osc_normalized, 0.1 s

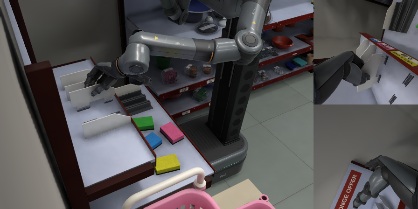R 545 -86 554, 70 70 15, 71 -67 -20, 96, tips 17 -13 122, 29 106 124, 6 107 125, -18 107 121. L 733 240 284, 72 0 -70, 5 100 4, 0, tips 17 -41 123, 24 -54 124, 6 -53 124, -13 -51 121. Camera 884 1040 898, -33 -68 -65, -90 43 0

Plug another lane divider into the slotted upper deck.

[0.000, 0.000, 0.000, 0.000, 0.000, 0.000, -1.00, 0.000, 0.000, 0.000, 0.000, 0.000, 0.000, 0.000, 0.000, 0.000, 0.000, 0.000, 0.000, 0.000, 0.000, 0.000, 0.000, 0.000, 0.000, 1.00, 0.000, 0.000, 0.000, 0.000, 0.000, 0.000, 0.000, -0.005, 0.008, 0.000, 0.006, -0.008]
